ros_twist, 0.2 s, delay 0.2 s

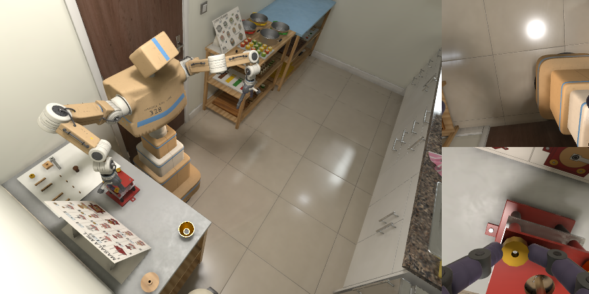R 256 -476 144, 0 1 -100, -94 -34 0, 19, tips 0 -18 146, 0 17 146. L 385 414 254, 0 0 -100, 0 -100 0, 126, tips 0 75 146, 0 -74 147. Base. Camera 933 -660 1305, -32 52 -79, 77 63 10

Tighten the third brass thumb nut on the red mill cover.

right_twist: {linear: {x: 0.000, y: 0.000, z: 0.000}, angular: {x: 0.01, y: 0.00, z: -2.22}}
right_gripper: {position: 0.004}
right_thumb: {thumb_x: 0.000, thumb_y: 0.000, thumb_z: 0.000}
right_index: {index_x: 0.000, index_y: 0.000, index_z: 0.000}
left_twist: {linear: {x: 0.000, y: 0.000, z: 0.000}, angular: {x: 0.00, y: 0.00, z: 0.00}}
left_gripper: {position: 0.126}
left_thumb: {thumb_x: 0.000, thumb_y: 0.000, thumb_z: 0.000}
left_index: {index_x: 0.000, index_y: 0.000, index_z: 0.000}
cmd_vel: {linear: {x: 0.000, y: 0.000}, angular: {z: 0.00}}
